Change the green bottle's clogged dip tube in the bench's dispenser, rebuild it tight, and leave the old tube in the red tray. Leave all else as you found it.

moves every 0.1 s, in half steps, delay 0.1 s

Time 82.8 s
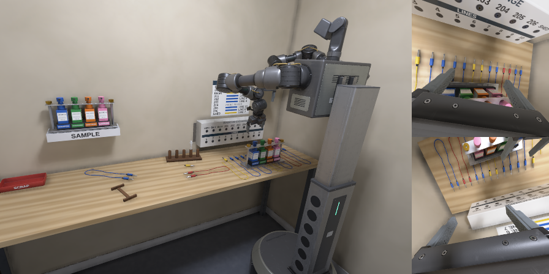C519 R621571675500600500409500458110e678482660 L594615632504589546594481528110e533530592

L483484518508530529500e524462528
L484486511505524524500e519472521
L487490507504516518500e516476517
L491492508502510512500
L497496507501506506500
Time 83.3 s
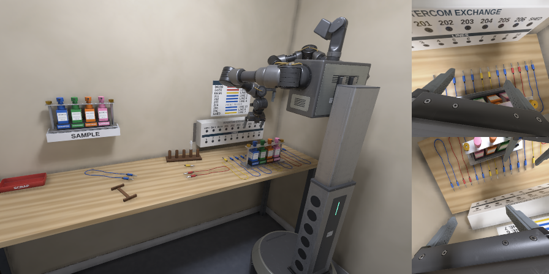C519 R621571675500600500409500458110e678482660 L591612635496587550600499509110e537523597

hold
L500500500
hold
hold
R515514483495466497460 L502500500500500500460
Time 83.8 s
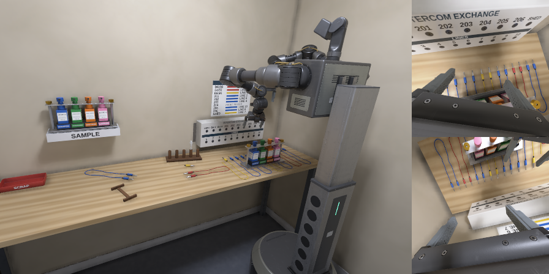C519 R621571675500600500409500458110e678482660 L591611635496587550600500508110e537523597

R528528468491430494460 L502500500500500500460
R540540455490404490460 L502500500500500500460
R541540453490400490460e493492493 L500500500500500500460
R543542450491396487470e483488485 L500500500500500500460
R543540450495396485500 L500498498500498500472
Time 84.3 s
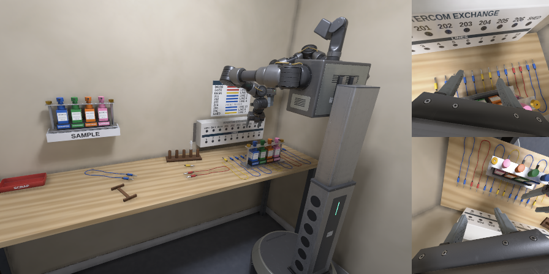C519 R629580666510599496461500408047e678481660 L591612636496587550600500508060e537523597

R543542452497396484500 L500498498
R542540457499396484500e473506487
R543540459503394483500e471508488
R541542459505394485500e471514490
R539540461507396486500e471518490
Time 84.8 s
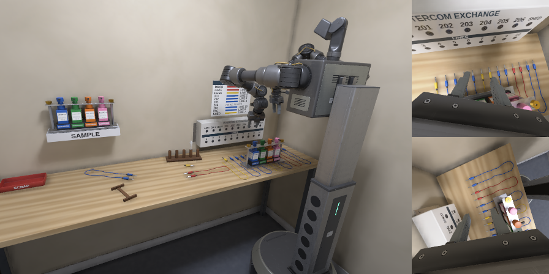C519 R640590655521597512548500412046e671482656 L591611636496587550600500509046e538522597

R537542460510396488500e472526492
R534540458512396489500e473536495 L500500500
R532540459515396493500
R530540459515396495500
R528540458516396499500
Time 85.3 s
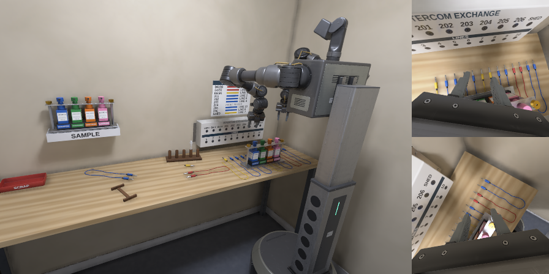C519 R648601645506593536599500483046e663490654 L591611636496587550600500509046e538523597

R528540456516396501500
R525540452515396503500
R523538452513400505500
R520536457512412508500e462586475
R512522471507444507500e468552474
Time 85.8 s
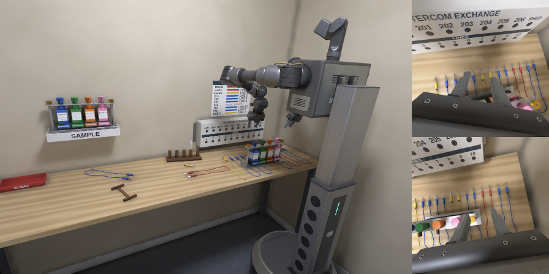C519 R655610634470588538578500563046e654509650 L591611636496587550600500509046e538523597

Re482518483
Re497502496
R500502500e502502500
Re502494500
hold
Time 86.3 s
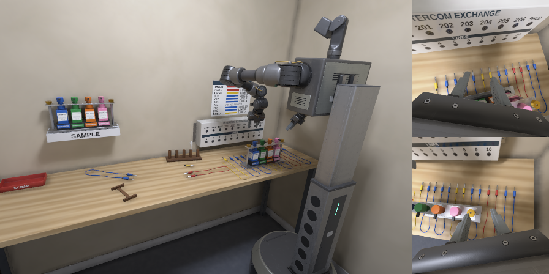C519 R655611632465587536571500571046e651511648 L591611635496587550600500509046e538522597

hold
hold
Re510506510 B497500503
Re510506510 B487500511
Re510506510 B474499523
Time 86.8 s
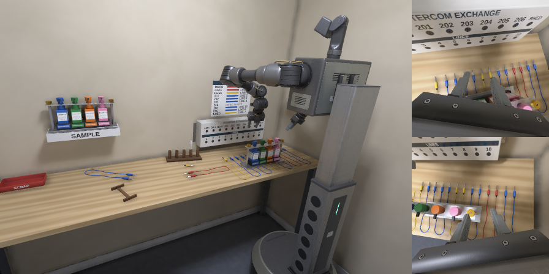C519 R655612631465587535570500571046e651511646 L590612634495587549599500510046e538522593

Re510506510 B461499535
R501494485e510506510 L501492485 B450498544
Re511506512 B442497551
B439497555
R502502502500498500500 B437497554
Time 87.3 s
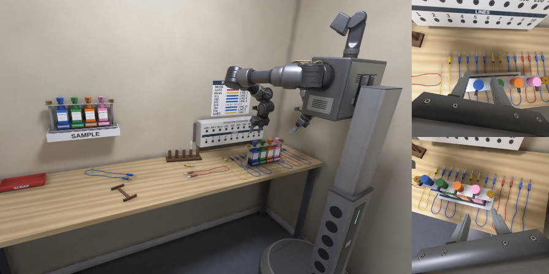C519 R653611603459587529557500582046e648512620 L588611594487587548596500527046e543522547

B441497551
B447497547
B455498539
B466499528
B479499517
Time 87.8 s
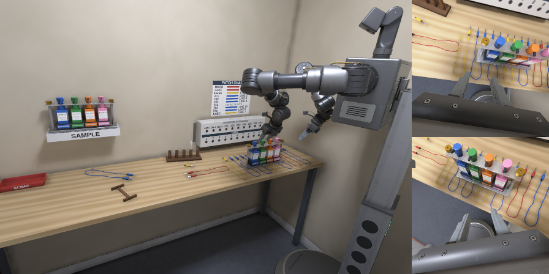C519 R656611576455587522542500591046e649512594 L594611557479586546591500542046e556522503

R498502509500502500500 L500504508 B493500508
R496504511 B499500507
B501500515
B500500527
B500500537
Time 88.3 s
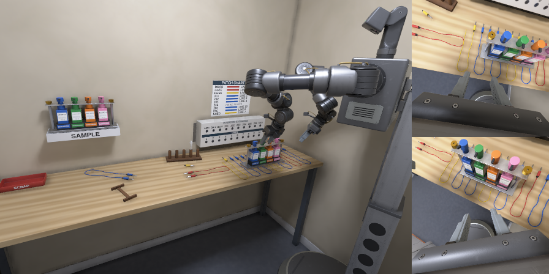C519 R653612575454587519539500592046e644512587 L592612553477587544589500546046e558522495

L500496490 B500500545
B500500552
R498500500 B500500559
B500500566
B500500571
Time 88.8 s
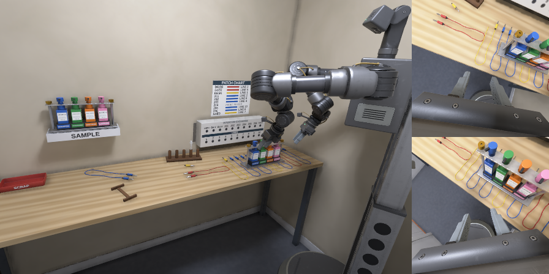C519 R637611562451587510519500598046e626512573 L582612529469587539577500563046e560522466

R499500496500498500500 B500500575
B500500579
B500500582
L500500500 B500500583
B500500581
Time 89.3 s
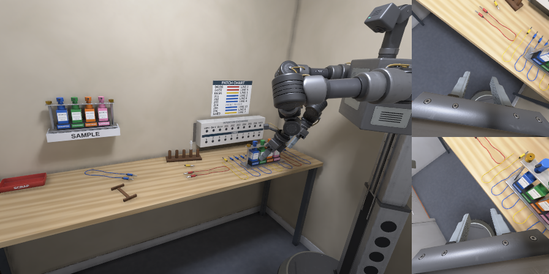C519 R619612540450587495489500599046e604512551 L576611492459587528555500583046e573522426

B500499580
R502498500 B500499578
B500499574
B500499569
B500499563
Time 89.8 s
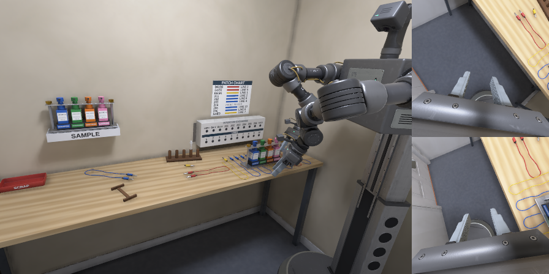C519 R609611515454587481461500592046e592512521 L581611457452587515530500595046e597522393

L501500504 B501499556
B501499549
B500499541
R500500502 B500499531
L500498502 B500499521
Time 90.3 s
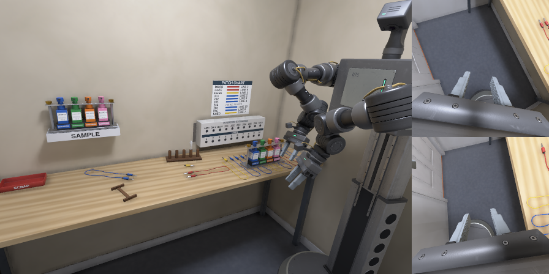C519 R606611499458587473446500584046e588512502 L589612437451587507513500599046e615523377

R501500504 B500499512
R499500504500502500500 L497498505 B502499504
B509499500
B519499500
B530499503
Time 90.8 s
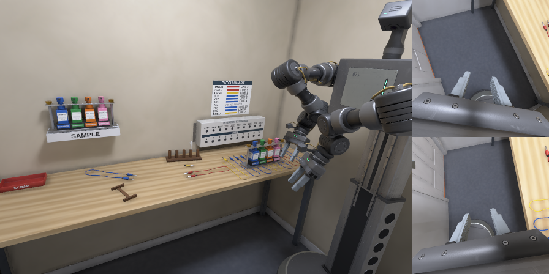C519 R603611498457586473446499584046e585512499 L587611436450586506512500599046e612522375

L491506498 B539500507
B548500508
B556500507
B561501506
B564501506
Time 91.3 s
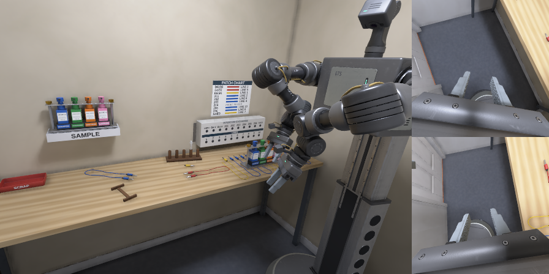C519 R576611492458587473446500584046e559512492 L560611429450587506512500599046e587522369

B566501505
B568501503
B567501503
B563501503
B558501502
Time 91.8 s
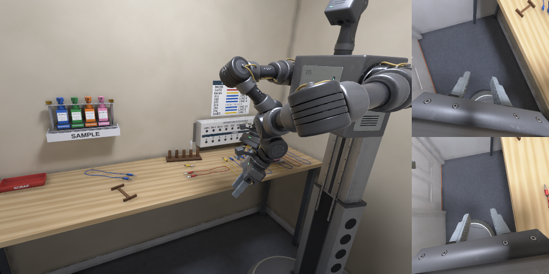C519 R541612483458587473445500583046e525512484 L525612420451587506511500599046e553522360

B552501501
B544501500
B535501500
B526501499
B516501498
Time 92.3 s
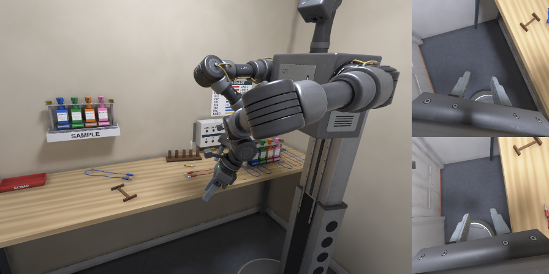C519 R519612477459587473444500583046e503512478 L504612414451587505510500599046e532522355

hold
B500501494
B499501489
B500501482
B500501476
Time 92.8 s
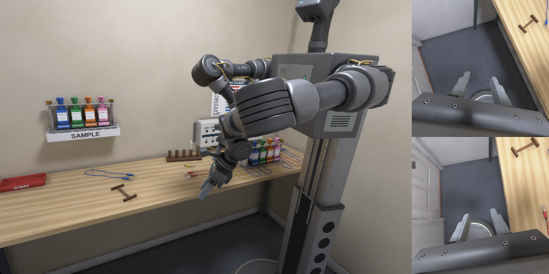C519 R520611480457587474447499585046e502512481 L502611417450587507513500599046e528522357

L494502501500502500500 B500501470
R498502502 B500501464
B500501458
L505498503 B500501453
B500501448
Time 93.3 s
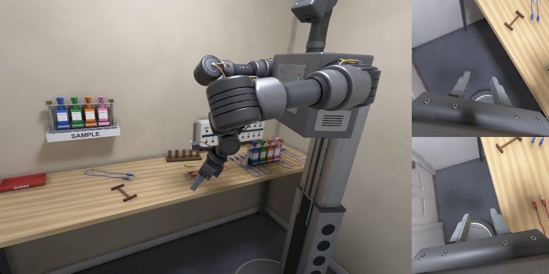C519 R521611493454587480459500591046e505512496 L495611434452587514528500596046e513523370

B500501443
R498500502 B500501438
L498500502 B500501433
B500501431
B501501427
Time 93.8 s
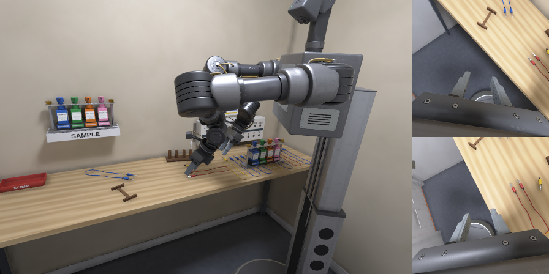C519 R529611514451587491482500598046e514512521 L490612463457587525550500587046e492523396

B501501424
B500501420
B500501418
B501501416
B501501415
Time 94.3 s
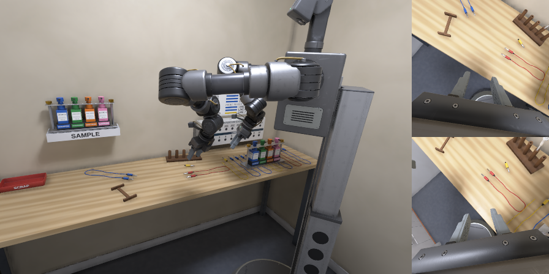C519 R546611537451587506512500599046e533512548 L493612500466587537573500568046e475523436

B500501413
B500501413
B501501413
B501502416
B501502416
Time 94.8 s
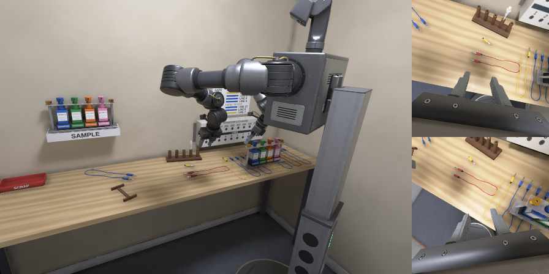C519 R571611555455587522543500590046e562512569 L509611537479587546591500541046e471523481

B501502417
B501502419
B501502422
B501502425
B501502428
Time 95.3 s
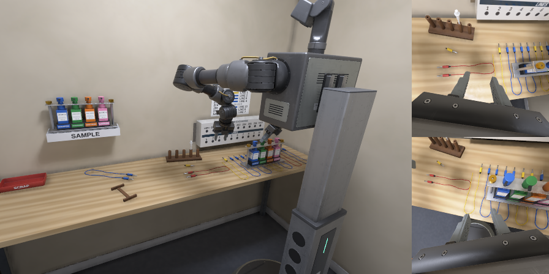C519 R598611564464587534568500574046e593512580 L533611565494587550599500513046e481523523

B501502432
B501502436
B501502441
B501502446
B501502450
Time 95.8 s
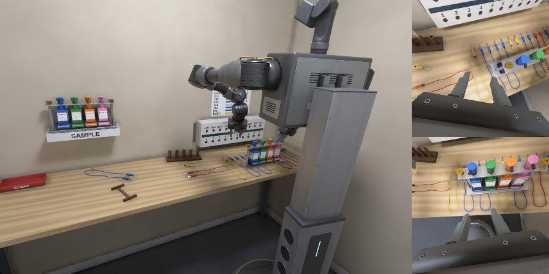C519 R620611565472587542583500556046e620512582 L557611581506587550599500489046e497523552

B501502456
L498500498 B501502461
R498500500 B501502467
B500502474
B500502480
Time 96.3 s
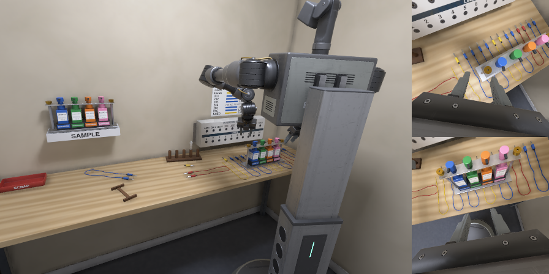C519 R633611564478587545590500544046e635512580 L573612588512587548597500476046e509523568

B500502487
R498498498 L498498498 B500502493
hold
hold
hold
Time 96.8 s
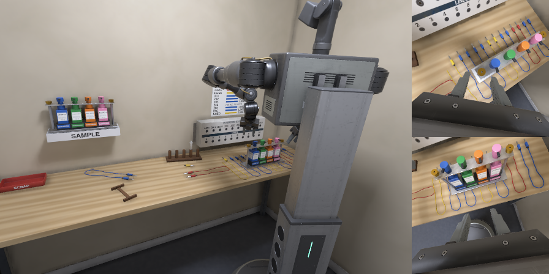C519 R635611563480587545591500541046e638512580 L575611588514587548596500473046e511523570

hold
hold
R494500522500498500500e597496535 L507500505500498500500 B500500500
R485504546500494500500e683504554 L512502508500494500500
R483506569500492502500e725520550 L519504512500492500500
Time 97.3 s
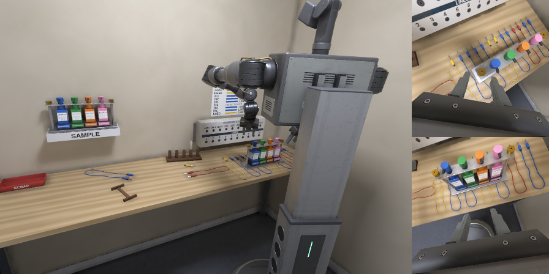C519 R633611567479587545590499543046e653512585 L576611589513586549597499475046e513523571

R482512583500488502500e717538521 L528508519500490502500
R478512594500488502500e686542501 L531512522500488502500
R470512604500486500500e641534490 L531516524500486500500
R465512609500486502500e595524487 L531518524500484500500
R464514612500484502500e559516490 L534518526500484500500
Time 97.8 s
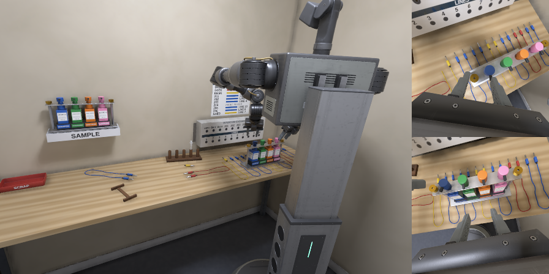C519 R627615590475587543586499551046e691519587 L584615595507587549599500485046e525525575

R466516613500484502500e527510494 L534518528500486500500
R470516610500486502500 L534516526500486500500
R472512602500488502500 L526512519500488500500
R479508568500490502500 L516506509
R488502531 L505502503
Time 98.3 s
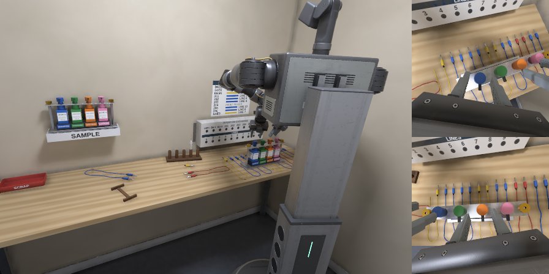C519 R620618614470587540580500561046e693522586 L591618600502587550600500496046e536528576

hold
hold
hold
hold
hold
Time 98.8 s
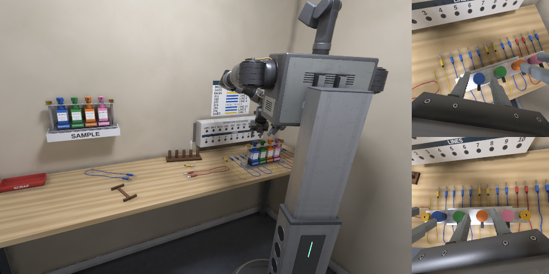C519 R619618615469586540579500561046e693522586 L591618600502587550600500495046e536528576

R500504500 L500502500
R500504498 L500504500
R502504498 L500504500
hold
hold
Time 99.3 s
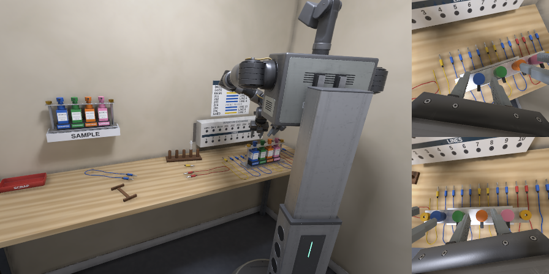C519 R620619615469586540579500561046e693522586 L591619600502587550600500495046e536528576

hold
hold
hold
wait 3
R498500500500472500500
R496500501500442500500
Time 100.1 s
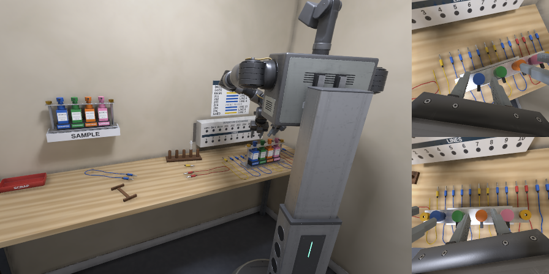C519 R619619615467587538576500565046e694522586 L591619600502587550600500495046e536528576

R498498502500416500500
R500498500500406500500e524496495
R500498500500408500500
R500500498500422502500
R498498498500452502500
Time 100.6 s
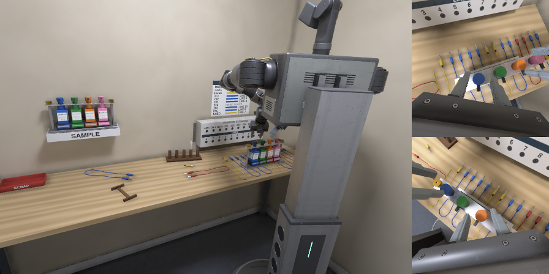C519 R619619615450587507514500599046e697520586 L591619600502587550600500495046e536528576

R500498498500480500500
hold
hold
R502500498500500500500
R500514498 L500514500
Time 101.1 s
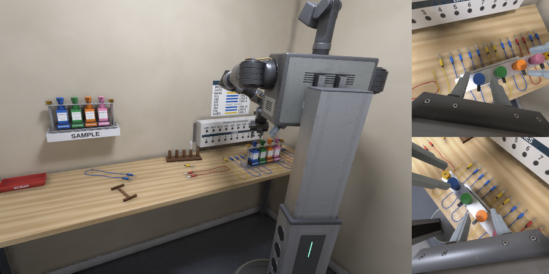C519 R619619615450587503505500600046e696520586 L591619600502587550600500495046e536528576

R498538498 L500536502
R497554496 L498552500
R498552500e493548493 L500552500
R500538500500500500500e497542495 L500538500
Re501524496
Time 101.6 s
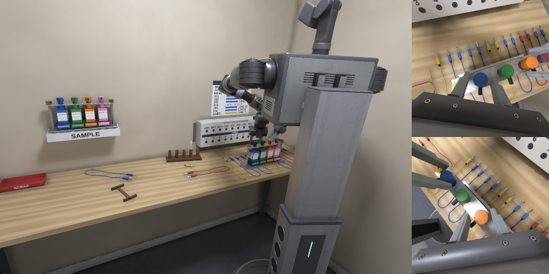C519 R619629614450586502504500600046e695529585 L591629601502587550600500496046e536536574

hold
hold
hold
R502502502500500500460 L500500500500500500460
R502502502500500500460 L500500500500500500460
R502502502500500500460 L500500500500500500460
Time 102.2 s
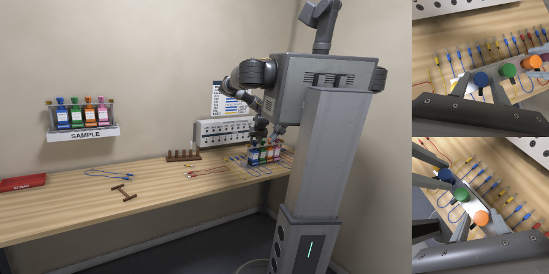C519 R619629614450586502504500600045e695530585 L591629600502587550600500495046e536536574

hold
R506502501500500498468
R506502499
L502500500500500500461
hold
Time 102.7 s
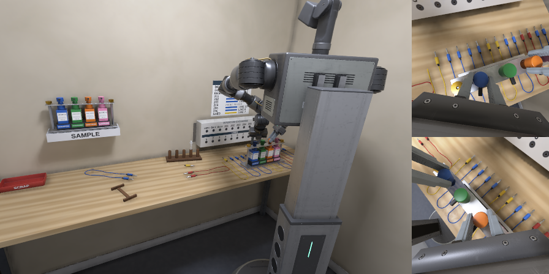C519 R618629614450586502505500600031e695530585 L591629600502587550600500495031e536536574

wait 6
L504494499
L502488500
L502484500
L502480500
L502476500
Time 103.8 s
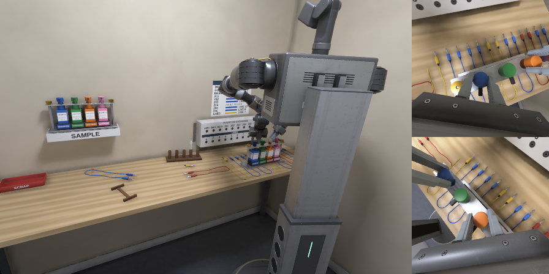C519 R618629614450586502505500600031e695530585 L591629600502587549600500495031e536535574

L502470500
R506496499 L502464498
R506492499 L502464498
R506486499 L500474498
R506482499 L500486498
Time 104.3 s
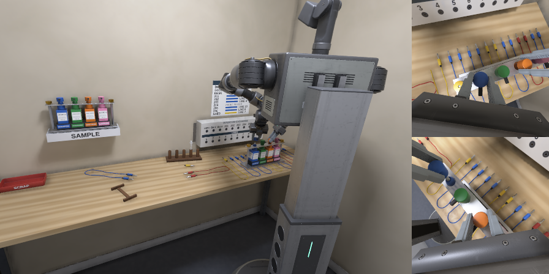C519 R618629614450587502505500600031e695529585 L591621600503587550600500495031e535530576

R506476499 L502496498
R504468499
R504452501
R504442499
R503464495
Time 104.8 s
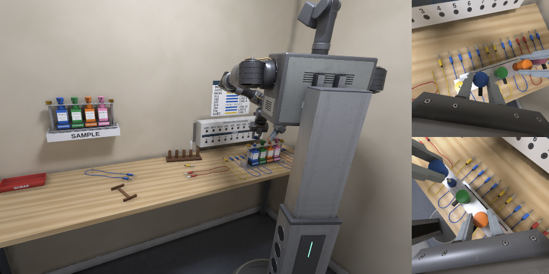C519 R619624615450587502505500600031e697524585 L591620601502587550600500495031e536530576

R498488498
hold
hold
hold
R502498498
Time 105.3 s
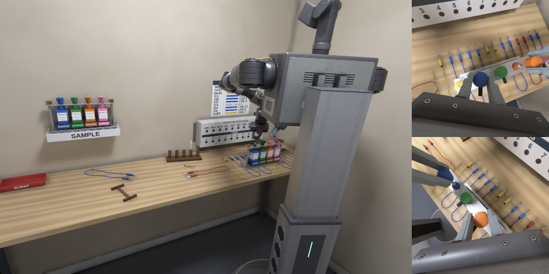C519 R619621614450587502505500600031e697523585 L591621601502587550600500495031e536530576

hold
R502498498 L499498496
hold
R500498500
hold
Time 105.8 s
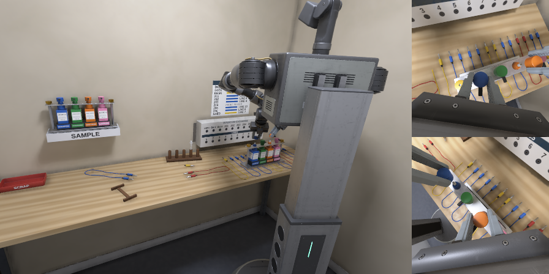C519 R619620614450587502505500600031e697523585 L591620600502587550600500495031e536530576

hold
hold
R496484489 L462502494e465492497
R489472476 L420504490
R478474451 L389504486
